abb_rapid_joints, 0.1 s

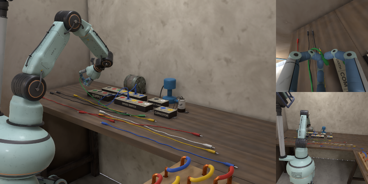R joints -3 24 101 59 64 17, 459 222 101, -7 78 -63, 59 -48 -66, 6, tips 0 -10 130, 12 8 132, -9 0 131. Torso joints 134. Base. Camera -760 -1315 560, 72 64 -26, 66 -75 -1
MoveAbsJ [-3.1,23.7,100.9,59.2,63.9,17.4], vmax, fine, tool0;
g_MoveTo 6.2;
Set_thumb [0.0,-9.8,130.2];
Set_index [12.2,7.5,132.4];
Set_middle [-9.2,0.2,130.8];
Set_torso [133.8];
Set_base [0.0,0.0,0.0];

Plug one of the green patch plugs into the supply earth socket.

MoveAbsJ [-3.3,30.2,90.6,58.9,67.2,21.4], vmax, fine, tool0;
g_MoveTo 0.0;
Set_thumb [0.0,-4.4,126.8];
Set_index [-1.5,-1.0,122.9];
Set_middle [2.2,-1.1,123.0];
Set_base [0.1,0.0,0.0];
